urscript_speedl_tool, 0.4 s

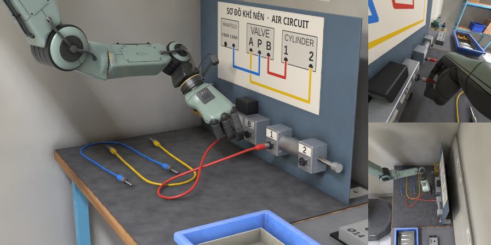R 124 482 1433, 40 90 17, 39 0 -92, 0, tips 21 43 128, 24 68 131, 8 54 76, -14 52 68. Base. Camera 556, 0 29 96, 100 2 0

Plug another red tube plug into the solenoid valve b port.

speedl(in_tool([0.014, -0.002, 0.001, 0.00, 0.00, 0.00]), a=5)
rq_move(255)
set_thumb([0.000, 0.000, 0.000])
set_index([0.002, -0.003, -0.004])
set_middle([0.000, 0.000, 0.000])
set_ring([0.000, 0.000, 0.000])
set_base([0.000, 0.000, 0.000])
